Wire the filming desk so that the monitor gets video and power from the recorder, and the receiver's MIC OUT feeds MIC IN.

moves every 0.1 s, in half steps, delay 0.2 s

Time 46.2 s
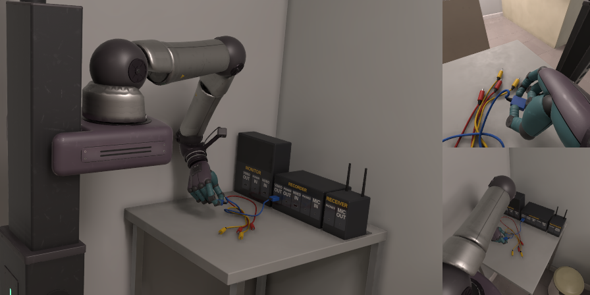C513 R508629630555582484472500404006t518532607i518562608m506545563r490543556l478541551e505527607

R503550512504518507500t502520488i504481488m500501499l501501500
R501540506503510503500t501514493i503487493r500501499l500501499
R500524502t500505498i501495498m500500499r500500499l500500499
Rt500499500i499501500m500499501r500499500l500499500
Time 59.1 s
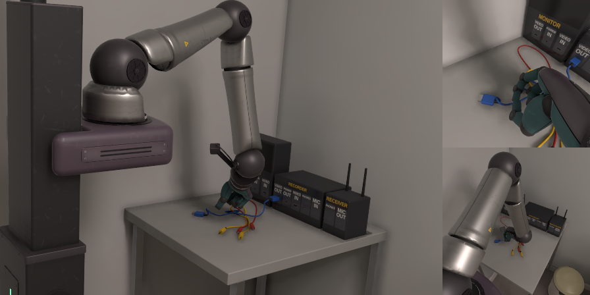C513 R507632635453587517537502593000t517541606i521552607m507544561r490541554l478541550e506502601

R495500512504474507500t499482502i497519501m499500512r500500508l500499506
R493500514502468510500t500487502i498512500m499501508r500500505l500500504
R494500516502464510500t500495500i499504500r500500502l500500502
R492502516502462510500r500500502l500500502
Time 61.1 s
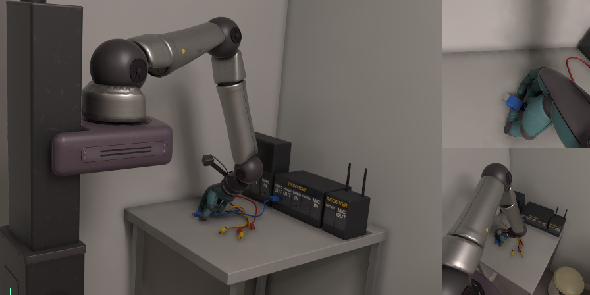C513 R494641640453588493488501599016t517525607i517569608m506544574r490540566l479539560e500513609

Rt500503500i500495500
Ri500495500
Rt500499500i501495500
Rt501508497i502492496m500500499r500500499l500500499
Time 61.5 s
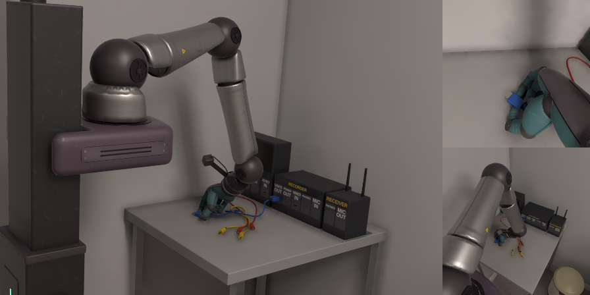C513 R494641639453588493488501599011t517528607i518564608m506543574r490540566l479539560e500513609

Rt502518492i503484491m500500497r500500497l501500497
Rt503522489i504481488
Rt502517492i503485492m500500497r500500497l501501497
Rm500500497r500500497l501500497
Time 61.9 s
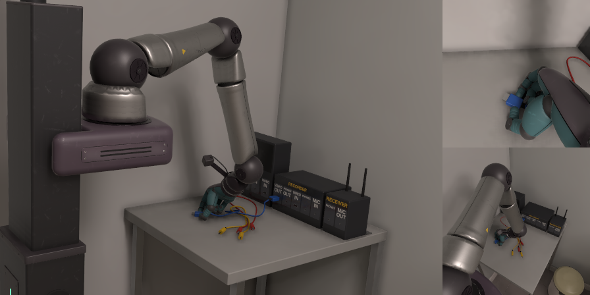C513 R494641639453588493488501599008t517529606i518561607m506544573r490540564l479539558e500513609

Rt502519491i503482490m500500497r500500497l500500498
Rt502515493i502485492m500500497r500500497l500500498
Rt501513494i501487493m500500497r500500497l500500498
R500496498t502516492i500485491m500500497l500501498
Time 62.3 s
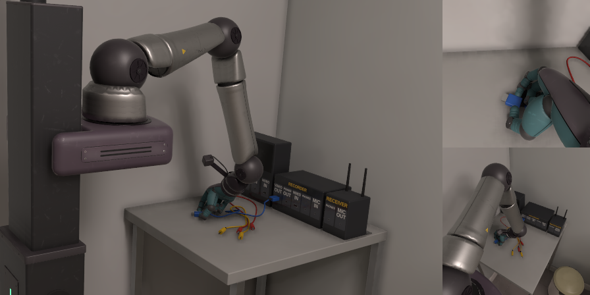C513 R494641639453588493488501599007t517531607i521561608m506545571r491540560l479539554e500513609

R500492498t501512495i498488494r500501498l500501498
R500484498500500502500i501487493m500500497
R500476498501500504500m500500497l500501499
R500464498500500506500r499501499
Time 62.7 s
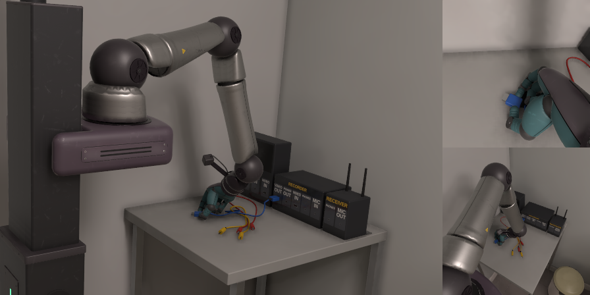C513 R494640639453588493488501599007t518531607i518561609m506545568r491540558l479540552e500512609

R501454498500500508500m500500497l500501499
R501456498
R501470498499500504500m500500497r500502499
hold
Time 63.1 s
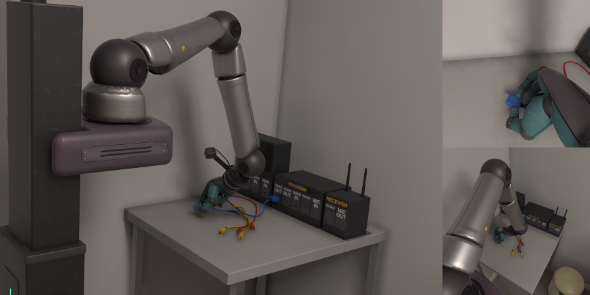C513 R494634640450586493488501599007t517531607i518561609m506545565r490541557l478541551e500509608

hold
hold
hold
R502496500500508502500
R506494500501516504500
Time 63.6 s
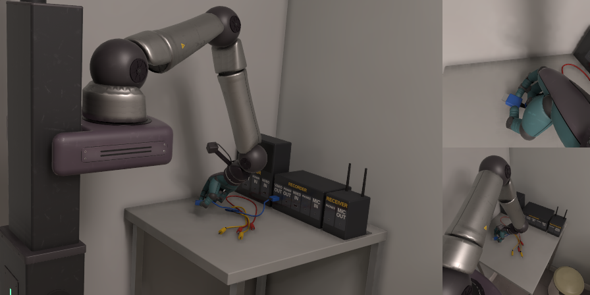C513 R494632639449586493488502599007t517531607i518561609m506545562r490543556l478542551e499506608

R511492503501526506500
R516492506501532506500
R519490510501540506500
R519490510502544508500
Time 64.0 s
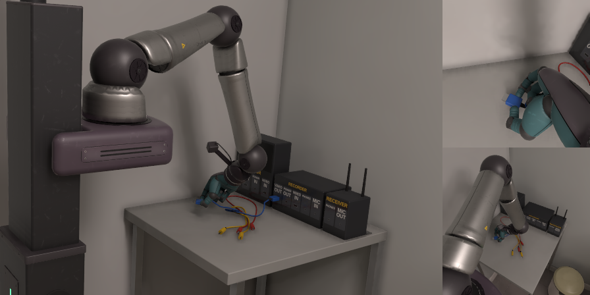C513 R495631640447585498498501600007t517531607i518561609m506545562r490543556l478542551e501505606

R521488511504548507500
R521488509504548507500
R523488511504550507500
R523488511504550507500
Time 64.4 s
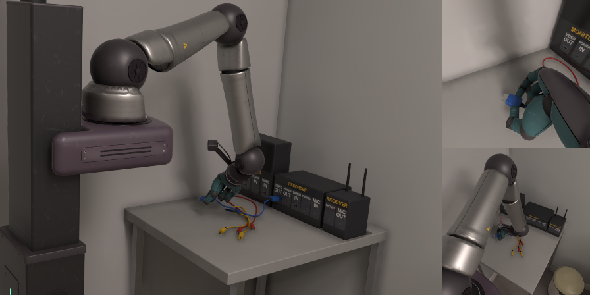C513 R498630643445582512523500597007t517531607i518561609m506545562r490543556l478542551e504503603

R521488511504550507500
R521488509506550507500e503496495
R521490511506548507500
R521490511505548505500
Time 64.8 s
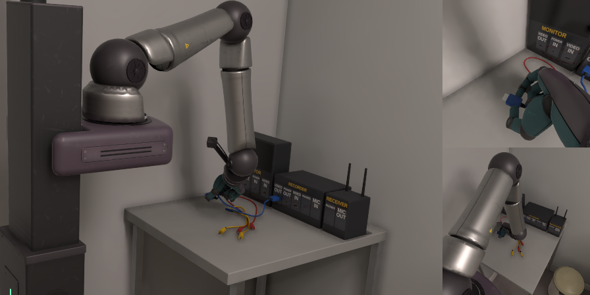C513 R502628646447580530549500587007t517531607i518561609m506545562r490543556l478542551e506502600

R521490511505550503500
R519492512505550503500
R521494511504550501500
R521494511504550501500
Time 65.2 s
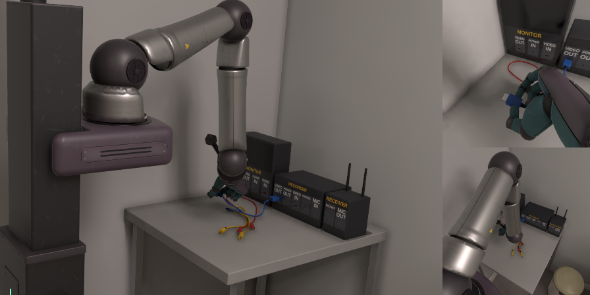C513 R506626649455577546571499570007t517531607i518561609m506545562r490543556l478542551e505502601

R521494511504550501500
R519496512502550500500e464500530
R519496512502550500500e459500533
R519498512500550498500
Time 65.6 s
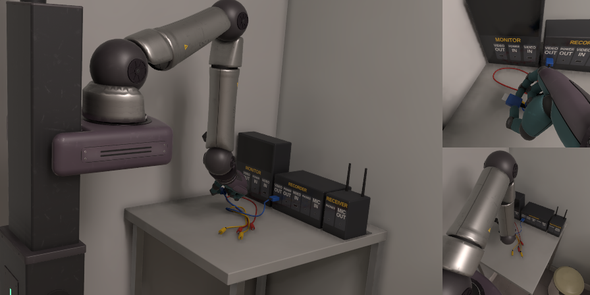C513 R510625652469575558588499548007t517531607i518561609m506545562r490543556l478542551e502502604

R521498511500552498500
R522500513500552498500t502514493i503486492
R522500513498550499500t502516491i504483490
R520502514498550499500t502514493i503486492
